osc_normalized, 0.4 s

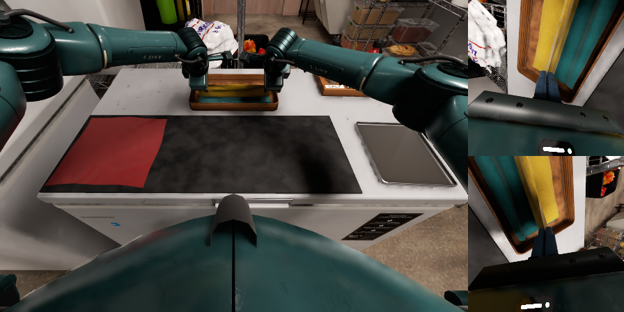R 703 -114 906, 57 -1 -82, 82 0 57, 2. L 704 98 907, 57 -1 -82, -82 0 -57, 2. Base. Head 0 52. Camera 104 0 1287, 61 0 -79, 0 -100 0

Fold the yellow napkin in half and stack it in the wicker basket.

[-0.104, -0.001, -0.090, 0.003, 0.139, 0.004, 1.00, -0.106, -0.002, -0.093, 0.001, 0.137, -0.001, 1.00, 0.000, 0.000, 0.000, 0.000, 0.000]
